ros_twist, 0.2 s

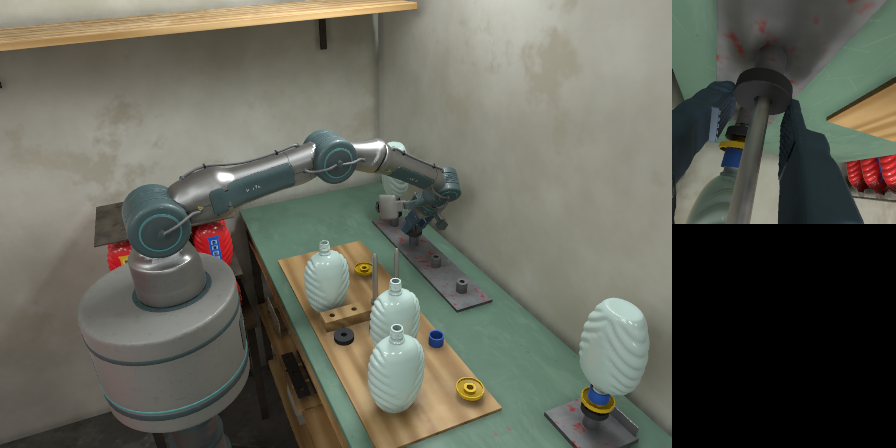R 742 205 74, -15 58 -80, -99 -15 7, 45. Base. Camera 66 -1010 867, 30 82 -49, 93 -37 -5

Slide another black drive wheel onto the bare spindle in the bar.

twist: {linear: {x: 0.000, y: 0.000, z: 0.000}, angular: {x: 0.00, y: 0.00, z: 0.00}}
gripper: {position: 0.062}
cmd_vel: {linear: {x: 0.000, y: 0.000}, angular: {z: 0.00}}
